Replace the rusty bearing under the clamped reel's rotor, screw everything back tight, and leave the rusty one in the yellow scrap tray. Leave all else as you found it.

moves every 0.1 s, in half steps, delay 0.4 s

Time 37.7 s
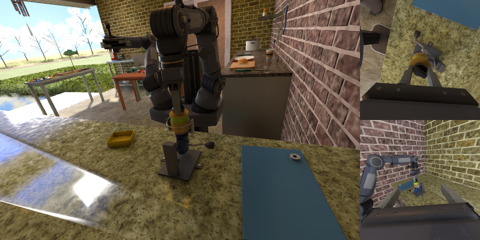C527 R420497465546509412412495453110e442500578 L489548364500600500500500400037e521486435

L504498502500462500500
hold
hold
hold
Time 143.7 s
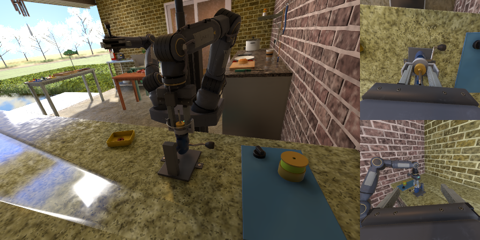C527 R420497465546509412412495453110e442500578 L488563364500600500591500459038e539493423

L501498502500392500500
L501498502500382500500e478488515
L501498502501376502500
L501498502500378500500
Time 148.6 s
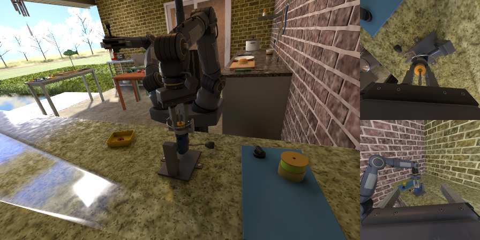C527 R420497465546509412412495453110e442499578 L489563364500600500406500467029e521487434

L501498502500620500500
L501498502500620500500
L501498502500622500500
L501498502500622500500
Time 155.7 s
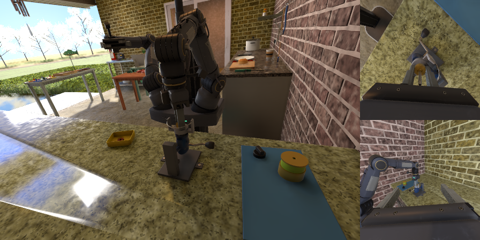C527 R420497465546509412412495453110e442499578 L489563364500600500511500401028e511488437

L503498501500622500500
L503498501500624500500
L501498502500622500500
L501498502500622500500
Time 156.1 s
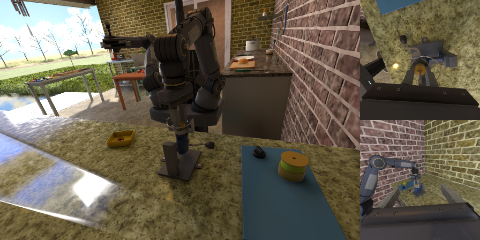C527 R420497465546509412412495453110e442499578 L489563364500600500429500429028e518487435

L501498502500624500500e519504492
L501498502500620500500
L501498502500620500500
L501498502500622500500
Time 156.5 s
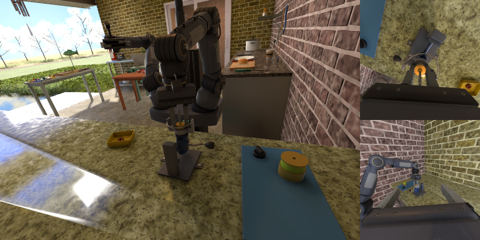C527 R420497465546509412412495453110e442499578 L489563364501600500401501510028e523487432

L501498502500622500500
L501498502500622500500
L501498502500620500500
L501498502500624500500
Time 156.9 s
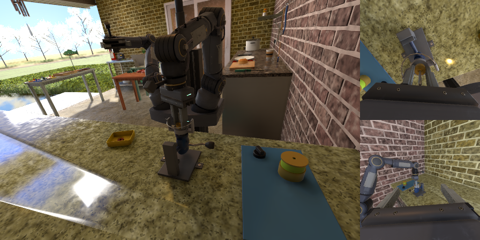C527 R420497465546509412412495453110e442500578 L489563364500600500447500585028e528488430

L501498502500622500500
L501498502500620500500
L501498502500624500500
L501498502500622500500
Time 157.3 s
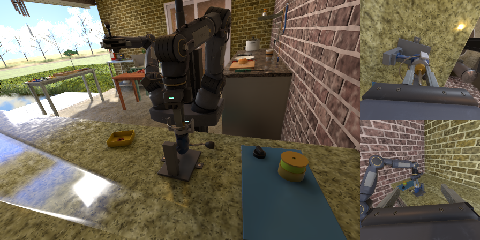C527 R420497465546509412412495453110e442500578 L489563364500600500533500594028e532490427

L501498502500614500500
L501498502500604500500
L501498502500574500500
L502498503500536500500
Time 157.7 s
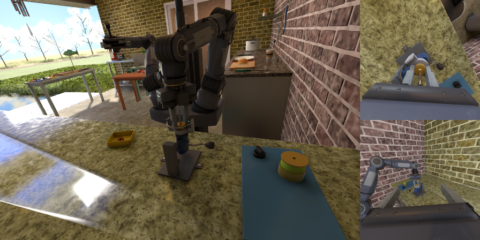C527 R420497465546509412412495453110e442500578 L489563364500600500594500533028e536491425

hold
hold
L502498503500498500510
hold
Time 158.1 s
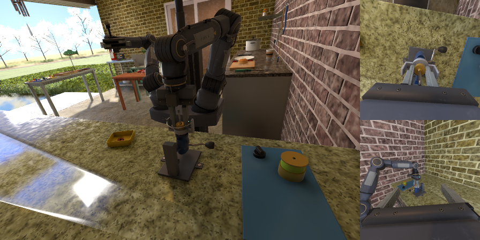C527 R420497465546509412412495453110e442500578 L489563364500600500593500462028e539493422

L501498502500500500500
hold
hold
hold
L501498502500494500500
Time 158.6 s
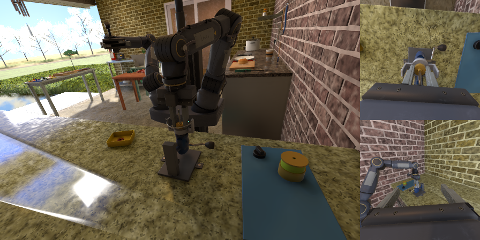C527 R420497465546509412412495453110e442500578 L489563364500600500591500459028e540493422

L502498503500464500500
L502500503500428500500
L501500502500400500500e483488514
L501498502500386500500
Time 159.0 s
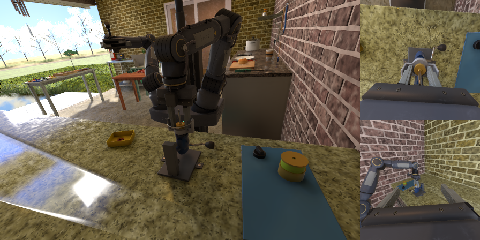C527 R420497465546509412412495453110e442500578 L489563364500600500591500459038e539493422

L501496502500380500500
L503498501500376500500
L503498501500380500500
L501498502500378500500
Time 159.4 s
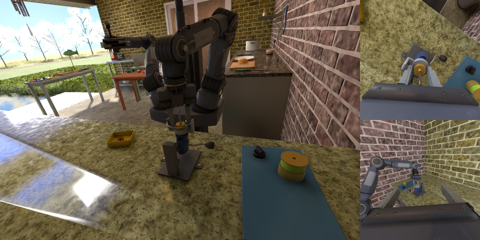C527 R420497465546509412412495453110e442500578 L489563364500600500599500514038e537492424

L501498502500378500500
L501500502500376500500
L501500502500378500500
L501498502500376500500
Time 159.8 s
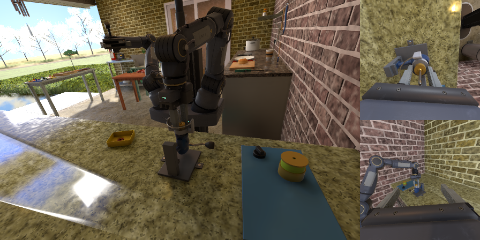C527 R420497465546509412412495453110e442499578 L489563364500600500551500586038e534490426

L501498502500378500500
L501498502500378500500
L502500503500376500500
L502500503500378500500e471496515
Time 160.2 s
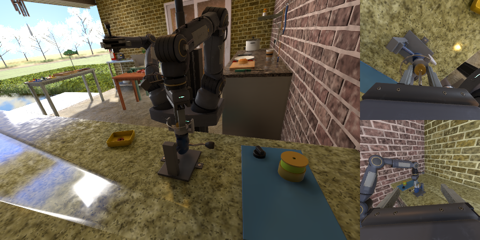C527 R420497465546509412412495453110e442499578 L489563364500600500464500593038e530488429

L501500502501376502500
L501498502501376502500
L503498501500376500500
L501498502500378500500
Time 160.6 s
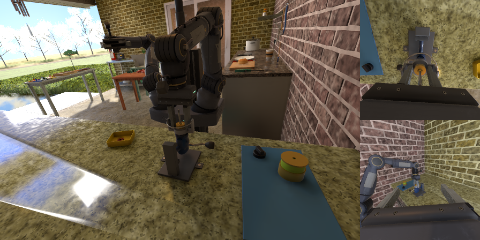C527 R420497465546509412412495453110e442499578 L489563364500600500405500531038e525487431

L501498502500380500500
L501498502500378500500
L501500502500378500500
L501500502500378500500
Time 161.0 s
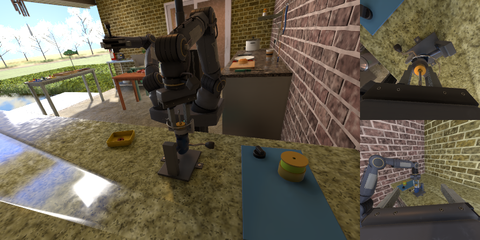C527 R420497465546509412412495453110e442499578 L489563364500600500417500444038e519487434

L504498502500376500500e461506514
L503498501500382500500
L501498502500392500500
L501500502500408500462
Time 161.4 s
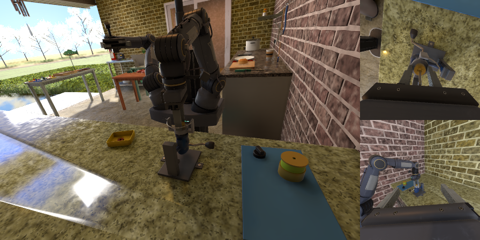C527 R420497465546509412412495453110e442499578 L489563364500600500492500400038e513487436

L501500502500448500500
L504500502500480500500
hold
hold
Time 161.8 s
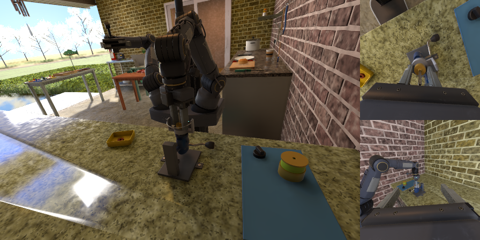C527 R420497465546509412412495453110e442499578 L489563364500600500568500427038e506489439

L501498502
hold
hold
L501498502498536501500
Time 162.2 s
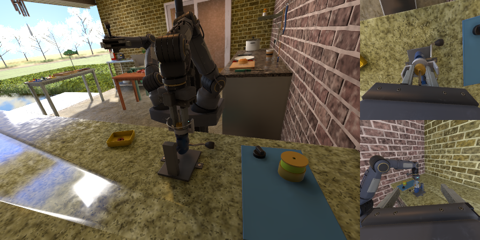C527 R420497465546509412412495453110e442499578 L489563364500600500579500439029e504490439

L501498502498572501500
L501498502500594500500
L501498502500606500500
L501498502498612501500
L501498502500612500500
L501498502500612500500
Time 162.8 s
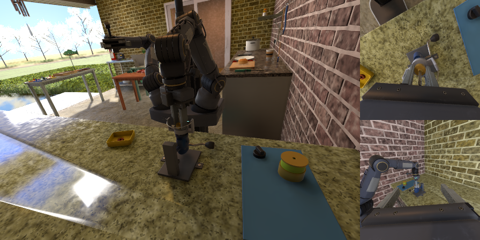C527 R420497465546509412412495453110e442499578 L489563364500600500554500416029e506489439

L501498502498612501500
L501498502500614500500
L501498502500612500500
L501498502501614502500
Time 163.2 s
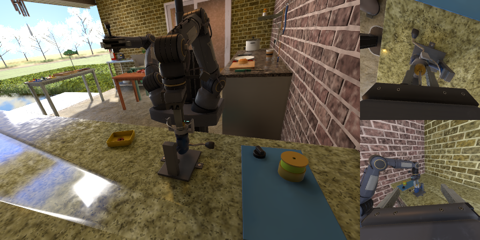C527 R420497465546509412412495453110e442499578 L489563364501600500475500403029e513488437

L503498501500610500500
L501498502500468500500
hold
hold
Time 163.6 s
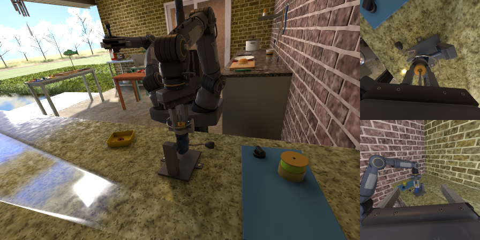C527 R420497465546509412412495453110e442499578 L489563364500600500412500452030e519487434

hold
hold
L499498503500530500500
L499498503500558500500
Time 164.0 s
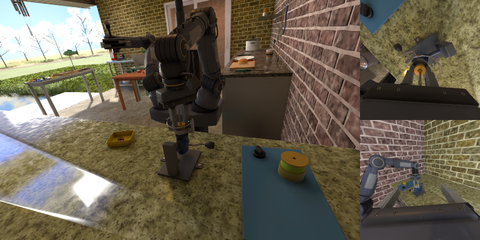C527 R420497465546509412412495453110e442499578 L489563364500600500414500449029e520487434

L499498503500566500500
L501498502500562500500
L501498502500538500500
L501498502
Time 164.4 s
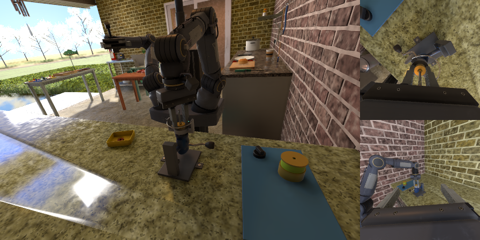C527 R420497465546509412412495453110e442499578 L489563364500600500408500461029e520487434

hold
hold
L501498502500506500510
L501498502500506500509
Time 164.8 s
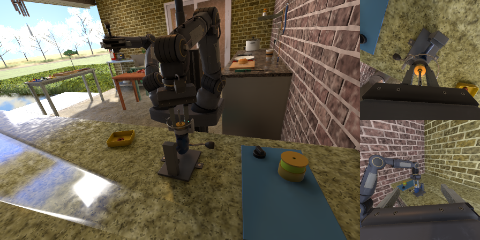C527 R420497465546509412412495453110e442499578 L489563364500600500400500492029e522487432

hold
hold
hold
hold
L502490503
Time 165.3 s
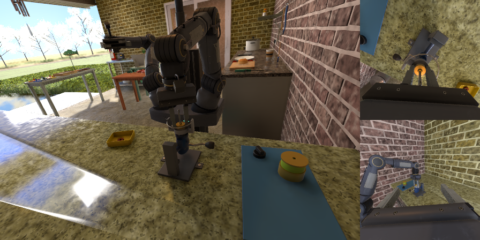C527 R420497465546509412412495453110e442499578 L489563364500600500400501493029e523487432

L502472503
L501450502
L503434501
L507426500497488502540
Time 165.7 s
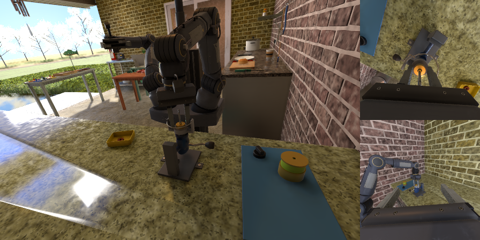C527 R420497465546509412412495453110e442499578 L488563364501600500400501495038e523487432

L515424494494468506540
L540436485493448507540
L572464471492438510538
L597484461492434513500
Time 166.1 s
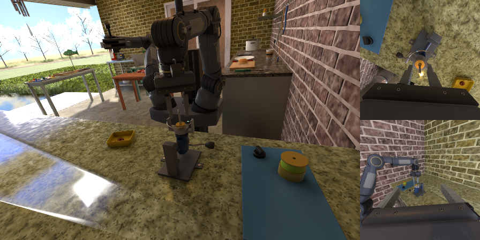C527 R420497465546509412412495453110e442499578 L489552364500600500400500494038e523486434

L606494457493434514500
L606498457494434516500
L605500458494436516500
L607498459495436518500
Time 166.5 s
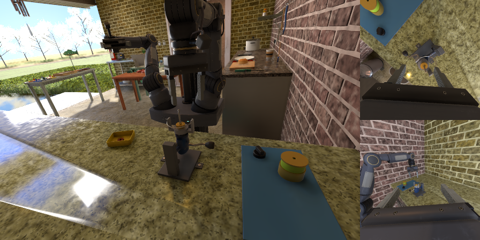C527 R420497465546509412412495453110e442499578 L499541360495600493410493457078e528484437

L606498457496436519500
L606502457497434521500
L602508458498434523500
L600522459501428526500
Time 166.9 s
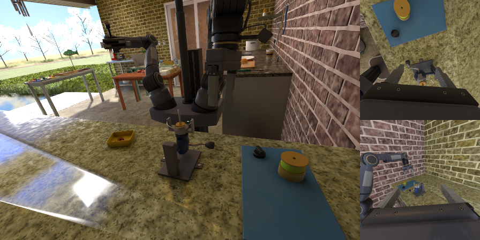C527 R420497465546509412412495453110e442499578 L521541350489598485441481421084e536483437

L597540461501422531500
L585560464502418535500
L566576472504418538500e514522471
L547590480506424537500
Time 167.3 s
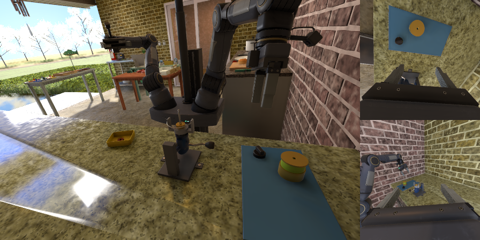C527 R420497465546509412412495453110e442499578 L543542341482596477489475404084e542486433

L529594485506432534500
L514584493507448529500
L506564498505464521500
L501538502502480511500
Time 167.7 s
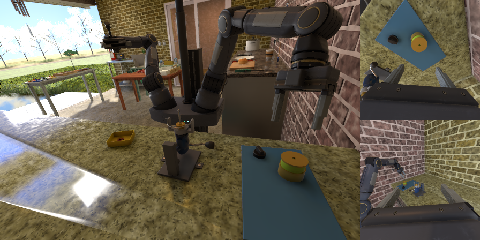C527 R421497465546509412412495453110e442500578 L560557334474591467552484416084e547491426

L499516503
hold
L499498503
hold
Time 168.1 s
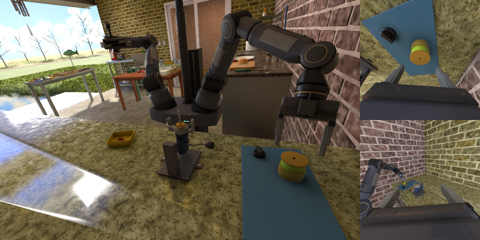C527 R421497465546509412412495453110e442500578 L563573332470587461579499439084e549495422

L499504503
L499514503498500501500
L498524501
L498530501
L498530501
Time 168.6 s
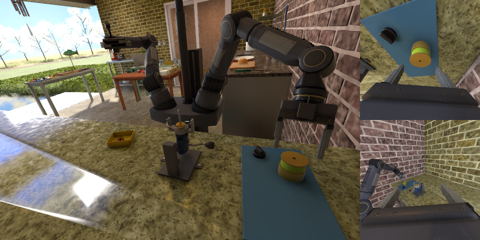C527 R420497465546509412412495453110e442500578 L563574332470587461580500440084e549495421

L499522503
L501514502
hold
hold
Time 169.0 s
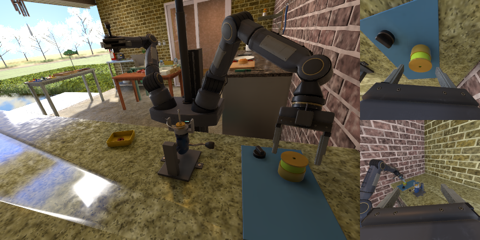C527 R420497465546509412412495453110e442500578 L563580332470587460580500440084e549496420

hold
L499498503500500500460
L499498503500500500460
L499498503500500500460
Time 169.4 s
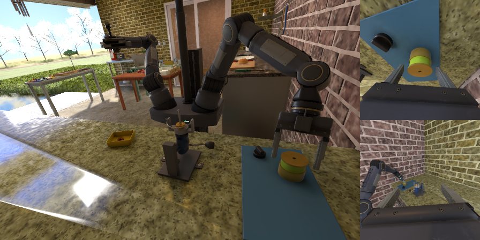C527 R420497465546509412412495453110e442500578 L563583332470587460580500440084e549498419

hold
L501498502500500500460
L501498502500500500490
L501498502500500500490
L499498503500500500490
hold
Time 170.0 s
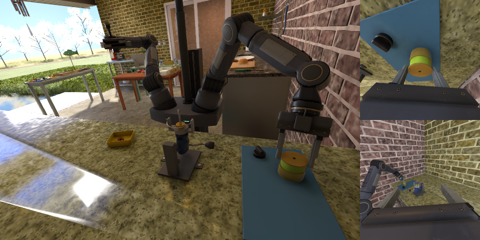C527 R420497465546509412412495453110e442500578 L563583332470587460580500440060e549497419

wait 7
L499480503
L499458503500502500500
L499428503
L499406503500504500500
L497390502500508500500
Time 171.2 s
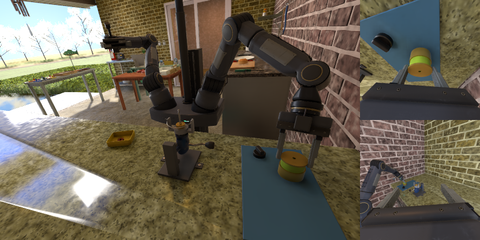C527 R420497465546509412412495453110e442500578 L563583332470587460580500440060e549497419

L496388505500508500500
L486390507500508500500
L475390512500508500500
L457400519500508500500
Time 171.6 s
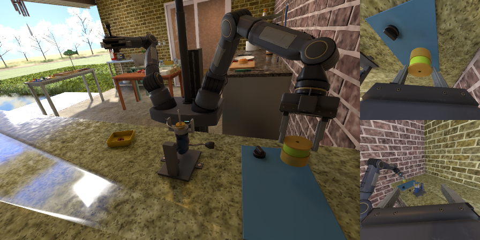C527 R420497465546509412412495453110e442500578 L562567332469587461578500438060e549494423

L443412526500510500500
L421428534498510501500
L410446539498510501500
L402466544500508500500
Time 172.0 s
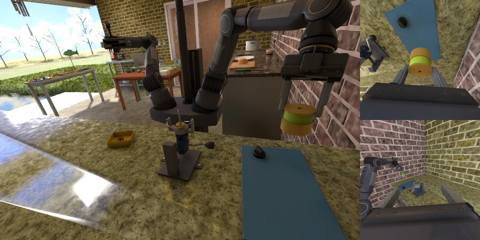C527 R421497465546509412412495453110e442500578 L559544334467587463574500433060e549490428

L400482546500508500500
L396492546500508500500
L395496545501508502500e488482539
L395498545501508502500
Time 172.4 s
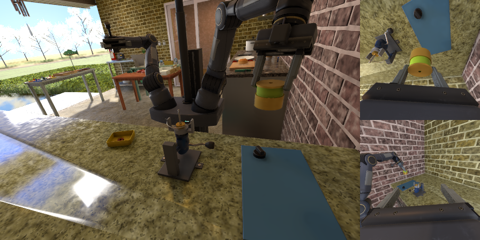C527 R420497465546509412412495453110e442500578 L541530341465587465569499428060e546484436

L395498545500508500500
L396496546500508500500
L398498545500506500500
L405506542498506501500
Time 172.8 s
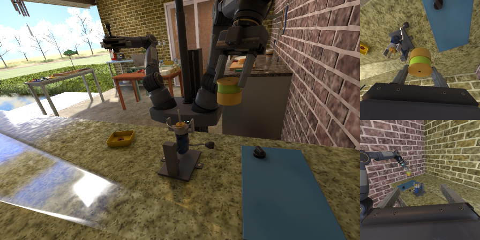C527 R420497465546509412412495453110e442499578 L520529350463587468565500424060e544479446

L416514537499508503500
L445526525
L475532512500504500500
L495522503
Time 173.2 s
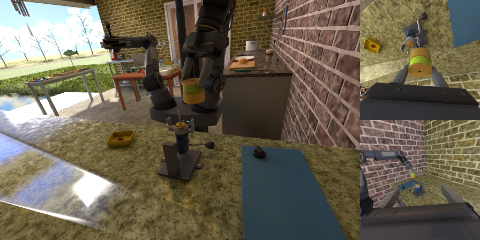C527 R420497465546509412412495453110e442499578 L497529359461587469561499421060e542477452

L501506502
hold
hold
hold
